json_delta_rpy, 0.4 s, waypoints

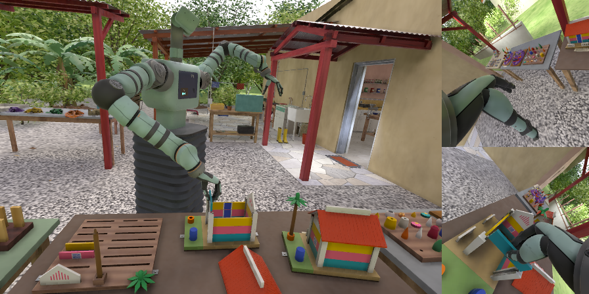R 379 -346 867, 2 0 -100, 86 51 2, 2, tips 12 33 105, 17 47 105, 4 47 106. L 435 354 1231, 0 0 -100, -100 0 0, 81, tips 13 10 103, 18 -89 104, 3 -90 105. Base. Camera 679 -1042 1280, -35 90 -27, 92 38 6

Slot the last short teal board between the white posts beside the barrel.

{"right": {"position": {"x": -1.8, "y": 1.1, "z": -14.7}, "rotation": {"roll": 0.5, "pitch": -1.0, "yaw": 1.0}, "grip": 0.00, "thumb": {"thumb_x": 0.3, "thumb_y": 10.3, "thumb_z": -3.4}, "index": {"index_x": 0.2, "index_y": -6.9, "index_z": -2.1}, "middle": {"middle_x": 0.2, "middle_y": -4.6, "middle_z": -2.0}}, "left": {"position": {"x": -0.2, "y": -0.1, "z": -0.1}, "rotation": {"roll": -0.1, "pitch": 0.0, "yaw": 0.0}}}
